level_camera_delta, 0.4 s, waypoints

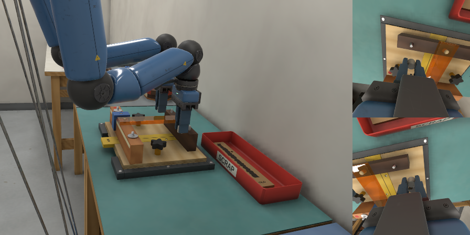R 50 337 874, 0 100 0, 36 0 -93, 21. L -23 341 1057, 0 100 0, 36 0 -93, 21. Base. Camera 1326, 3 33 94, 100 -10 0

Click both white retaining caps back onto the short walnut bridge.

R529464547499500500491 L539460524500500500491 B500500500
